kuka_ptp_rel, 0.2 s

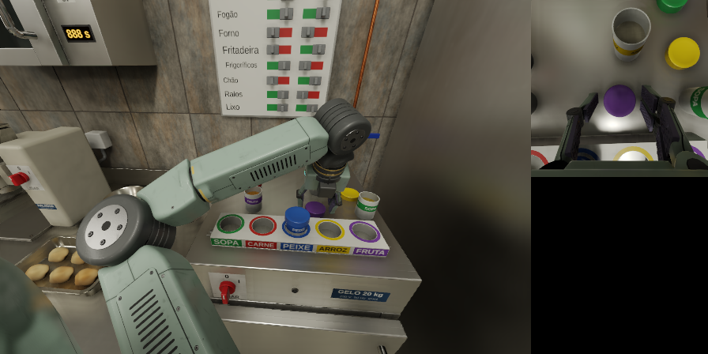R joints -84 106 59 117 82 99 -65, 645 173 29, 34 18 -92, 46 -89 0, 68. Torso joints 619. Base. Camera 231 51 344, 71 49 -50, 56 -83 0

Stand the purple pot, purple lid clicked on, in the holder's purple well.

PTP_REL {A1 -0.09, A2 -0.16, A3 0.23, A4 0.34, A5 0.20, A6 -0.16, A7 -0.14}
GRIP(42.0)
